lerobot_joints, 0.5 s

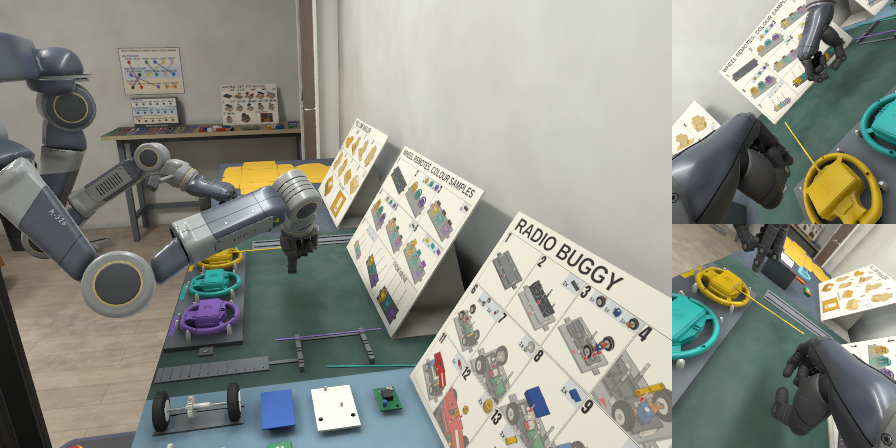R joints 16 48 -41 65 68 -83 -61, 544 -34 59, -1 9 -100, 10 99 9, 6, tips 17 32 106, 18 62 108, 6 43 74, -10 40 66, -21 39 59. L joints 29 -13 -32 132 2 -68 -17, 413 150 97, 29 1 -96, -93 24 -28, 0, tips 21 -44 80, 17 -48 125, 6 -43 75, -10 -40 66, -22 -39 60. Torso joints 563. Base. Camera 492 -911 473, 15 93 -34, 99 -17 -2
{"right_j1.pos": 16.0, "right_j2.pos": 48.4, "right_j3.pos": -41.1, "right_j4.pos": 64.6, "right_j5.pos": 67.6, "right_j6.pos": -83.0, "right_j7.pos": -60.7, "right_grip.pos": 6, "right_thumb_x.pos": 17.4, "right_thumb_y.pos": 32.1, "right_thumb_z.pos": 106.2, "right_index_x.pos": 18.2, "right_index_y.pos": 62.3, "right_index_z.pos": 108.4, "right_middle_x.pos": 6.0, "right_middle_y.pos": 43.3, "right_middle_z.pos": 74.0, "right_ring_x.pos": -9.5, "right_ring_y.pos": 39.9, "right_ring_z.pos": 65.9, "right_little_x.pos": -21.0, "right_little_y.pos": 39.0, "right_little_z.pos": 59.3, "left_j1.pos": 28.9, "left_j2.pos": -13.2, "left_j3.pos": -31.6, "left_j4.pos": 132.2, "left_j5.pos": 2.3, "left_j6.pos": -67.9, "left_j7.pos": -16.8, "left_grip.pos": 0, "left_thumb_x.pos": 20.8, "left_thumb_y.pos": -44.2, "left_thumb_z.pos": 80.4, "left_index_x.pos": 17.1, "left_index_y.pos": -48.0, "left_index_z.pos": 124.6, "left_middle_x.pos": 6.1, "left_middle_y.pos": -43.2, "left_middle_z.pos": 74.7, "left_ring_x.pos": -9.8, "left_ring_y.pos": -39.8, "left_ring_z.pos": 66.0, "left_little_x.pos": -22.3, "left_little_y.pos": -38.6, "left_little_z.pos": 59.9, "t1.pos": 562.6, "forward.pos": 0.0, "left.pos": 0.0, "turn_left.pos": 0.0}

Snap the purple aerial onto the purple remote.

{"right_j1.pos": 25.0, "right_j2.pos": 54.3, "right_j3.pos": -38.8, "right_j4.pos": 52.8, "right_j5.pos": 72.2, "right_j6.pos": -90.2, "right_j7.pos": -76.6, "right_grip.pos": 6, "right_thumb_x.pos": 17.4, "right_thumb_y.pos": 32.6, "right_thumb_z.pos": 106.8, "right_index_x.pos": 18.1, "right_index_y.pos": 62.2, "right_index_z.pos": 108.3, "right_middle_x.pos": 5.7, "right_middle_y.pos": 43.5, "right_middle_z.pos": 73.6, "right_ring_x.pos": -9.5, "right_ring_y.pos": 40.0, "right_ring_z.pos": 65.9, "right_little_x.pos": -20.7, "right_little_y.pos": 38.9, "right_little_z.pos": 59.2, "left_j1.pos": 28.9, "left_j2.pos": -13.0, "left_j3.pos": -31.7, "left_j4.pos": 132.3, "left_j5.pos": 2.3, "left_j6.pos": -68.2, "left_j7.pos": -16.6, "left_grip.pos": 0, "left_thumb_x.pos": 21.2, "left_thumb_y.pos": -43.7, "left_thumb_z.pos": 80.4, "left_index_x.pos": 17.4, "left_index_y.pos": -48.8, "left_index_z.pos": 125.1, "left_middle_x.pos": 5.8, "left_middle_y.pos": -42.8, "left_middle_z.pos": 74.9, "left_ring_x.pos": -9.8, "left_ring_y.pos": -39.8, "left_ring_z.pos": 65.9, "left_little_x.pos": -21.8, "left_little_y.pos": -38.6, "left_little_z.pos": 59.6, "t1.pos": 561.7, "forward.pos": 0.1, "left.pos": -0.2, "turn_left.pos": 0.0}
